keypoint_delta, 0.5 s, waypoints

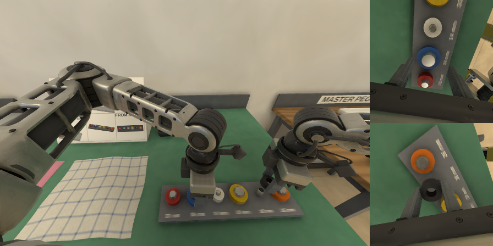R 247 352 189, 0 100 1, -30 1 -95, 38. L 36 346 166, 0 100 -1, -5 -1 -100, 65. Base. Camera 430, 0 59 81, 100 0 0

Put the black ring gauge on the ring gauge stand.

R510502483497501489503499508 L500500500 B500500500
